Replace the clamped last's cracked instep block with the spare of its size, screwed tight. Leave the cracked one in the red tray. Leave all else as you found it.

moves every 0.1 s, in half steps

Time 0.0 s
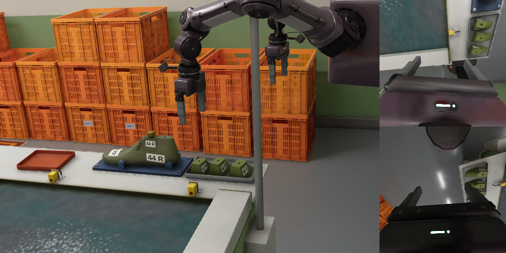C520 R569623710500600500449500414110e623502734 L487623622500600500551500586110e536529570

R503498501 L504498500
hold
B501498503
B502495505
L503498501 B503493507
B504492508
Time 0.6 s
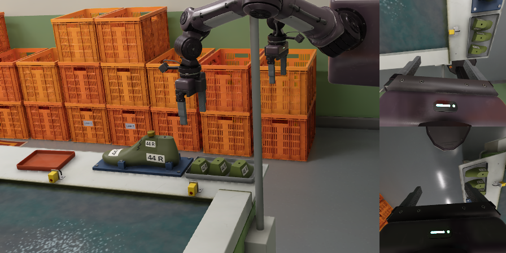C520 R568623711500600500450501413110e622502736 L488623622500600500550500587110e537529571

B504492509
B503492508
B503493507
B502495505
B501498503
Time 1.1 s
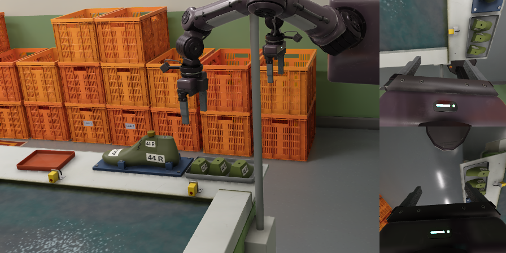C520 R567623714500600500453500412110e620502740 L489623622500600500547500588110e540529572

hold
hold
hold
hold
hold
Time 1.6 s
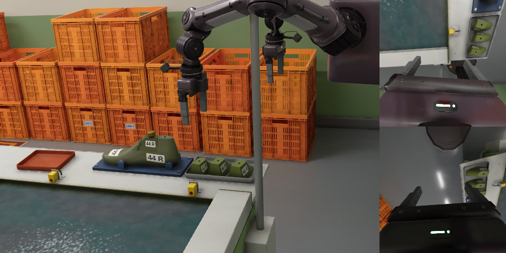C520 R567623714500600500453501412110e620502740 L489623622500600500547500588110e540529572

hold
hold
hold
hold
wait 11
R501496497496514502500e499512522
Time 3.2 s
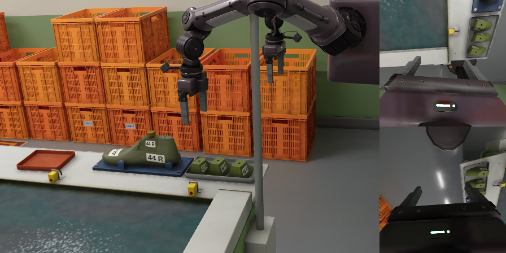C520 R567623714500600500453500412110e620502740 L489623622500600500547500588110e540529572

R498494495491530504500e503528551
R493490490484554503500e509546577
R490486487479574503500e512562591
R489484485474584501500e517564582
R488484483472588495500e519564572
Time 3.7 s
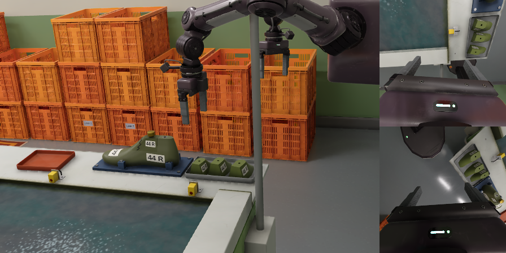C520 R564620711494599485413487452110e624514760 L489623622500600500547500588110e540529572

R487482482470588492500
R486482480468588488500
R486482480465586485500
R487482482463584482500
R488482483462582475500
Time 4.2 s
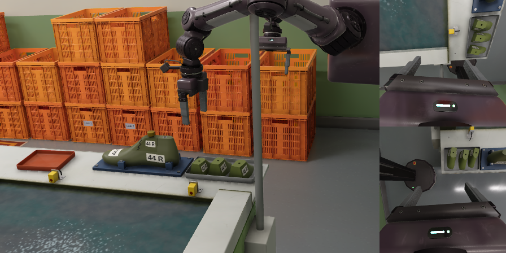C520 R559615705485592463407499536110e630529773 L489623622500600500547500588110e540529572

R488480483461580472500e520536524
R488480483460578470500e521536521
R487480482458576466500e518540520
R488480483457574462500e517540519
R488480483455570459500e517540519
